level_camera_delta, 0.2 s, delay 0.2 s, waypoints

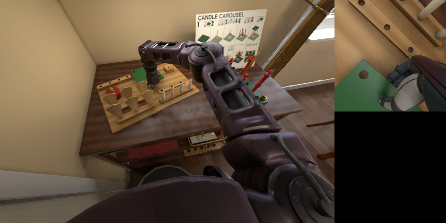R -85 452 512, -32 75 59, 40 67 -63, 16, tips 13 24 104, 18 53 105, 4 51 105, -11 54 102, -23 55 92. Base. Camera 486, 0 84 54, 100 0 0

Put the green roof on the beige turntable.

R501493500526500521484t504530486i499483494m500488495r501494498l500498500 B500500500
